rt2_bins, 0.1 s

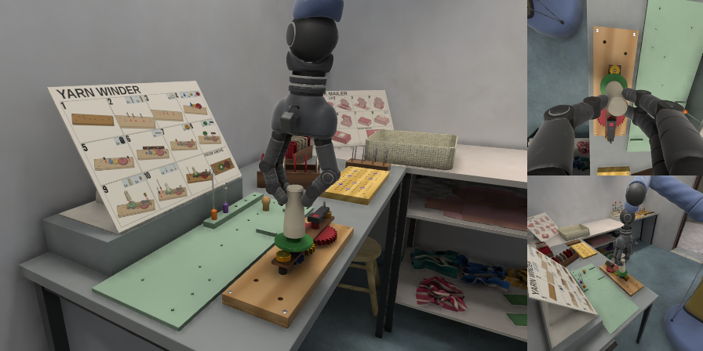R 498 -579 158, 7 -1 -100, 99 -10 7, 18, tips 0 -21 176, 15 20 178, -15 20 178. Base. Camera 320 -13 373, 38 -88 -29, -92 -39 0

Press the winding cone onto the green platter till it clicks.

0 128 128 126 128 128 128 249 128 128 128 128 128 128 128 128 128 128 128 128
